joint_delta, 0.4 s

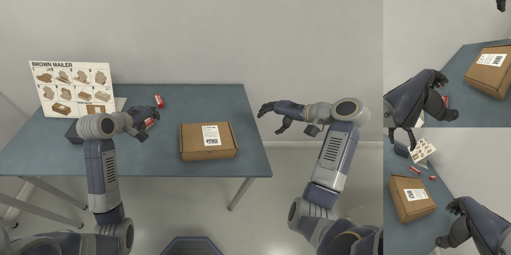R joints 40 36 -12 90 54 -94 -49, 532 -301 214, 20 17 -97, 75 61 26, 73, tips 15 3 125, 21 91 125, 4 91 126, -12 91 122, -27 90 108. L joints 1 20 5 112 22 -84 -23, 517 156 209, 24 -10 -96, -88 39 -26, 73, tips 15 -3 124, 21 -91 125, 4 -90 125, -13 -91 121, -27 -89 109. Torso joints 634. Base. Head 0 50. Camera 111 -1 690, 64 0 -77, 0 -100 0

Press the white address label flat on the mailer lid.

done
